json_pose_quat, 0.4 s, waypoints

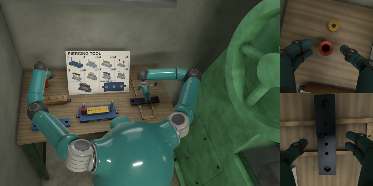R 409 -298 76, -5 -29 -95, -99 15 0, 76, tips 0 -47 146, 12 46 147, -12 46 147. L 721 320 83, 48 -1 -88, -1 -100 1, 55, tips 0 37 146, 12 -35 147, -12 -36 147. Base. Camera -326 287 1216, 52 -37 -77, -38 -91 18
{"right": {"position": [0.409, -0.298, 0.076], "rotation": [0.116, 0.646, -0.748, 0.097], "gripper": 0.076, "thumb": [0.000, -0.047, 0.146], "index": [0.012, 0.046, 0.147], "middle": [-0.012, 0.046, 0.147]}, "left": {"position": [0.721, 0.320, 0.083], "rotation": [0.007, 0.969, -0.003, 0.245], "gripper": 0.055, "thumb": [0.000, 0.037, 0.146], "index": [0.012, -0.035, 0.147], "middle": [-0.012, -0.036, 0.147]}, "base": [0.000, 0.000, 0.000]}

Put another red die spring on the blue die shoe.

{"left": {"position": [0.721, 0.319, 0.052], "gripper": 0.040, "thumb": [0.000, 0.028, 0.146], "index": [0.012, -0.028, 0.147], "middle": [-0.012, -0.028, 0.147]}}
